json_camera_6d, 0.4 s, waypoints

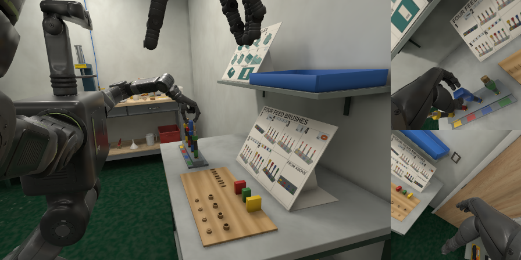R 5 -115 265, 7 96 28, 98 -12 18, 96, tips 15 -12 123, 21 106 124, 4 106 125, -13 107 122, -28 104 102. L -23 -50 1088, 8 94 32, -96 15 -22, 26, tips 15 -26 124, 24 -67 125, 6 -67 125, -10 -40 66, -21 -39 59. Base. Camera 462, -7 -96 -28
{"right": {"position": [0.005, -0.115, 0.265], "rotation": [-0.207, -0.259, 0.944, 0.976, -0.121, 0.181], "gripper": 0.096, "thumb": [0.015, -0.012, 0.123], "index": [0.021, 0.106, 0.124], "middle": [0.004, 0.106, 0.125], "ring": [-0.013, 0.107, 0.122], "little": [-0.028, 0.104, 0.102]}, "left": {"position": [-0.023, -0.050, 1.088], "rotation": [0.259, 0.295, -0.920, -0.963, 0.155, -0.222], "gripper": 0.026, "thumb": [0.015, -0.026, 0.124], "index": [0.024, -0.067, 0.125], "middle": [0.006, -0.067, 0.125], "ring": [-0.010, -0.040, 0.066], "little": [-0.021, -0.039, 0.059]}, "base": [0.000, 0.000, 0.000]}

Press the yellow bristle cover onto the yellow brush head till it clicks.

{"right": {"position": [0.004, -0.115, 0.265], "rotation": [-0.207, -0.260, 0.943, 0.976, -0.121, 0.181], "gripper": 0.096, "thumb": [0.015, -0.012, 0.123], "index": [0.021, 0.106, 0.124], "middle": [0.004, 0.106, 0.125], "ring": [-0.013, 0.107, 0.122], "little": [-0.028, 0.104, 0.102]}, "left": {"position": [0.002, -0.057, 1.016], "rotation": [0.038, 0.313, -0.949, -0.996, 0.087, -0.011], "gripper": 0.026, "thumb": [0.015, -0.026, 0.124], "index": [0.024, -0.067, 0.125], "middle": [0.006, -0.067, 0.125], "ring": [-0.010, -0.040, 0.066], "little": [-0.021, -0.039, 0.059]}, "base": [0.000, 0.000, 0.000]}
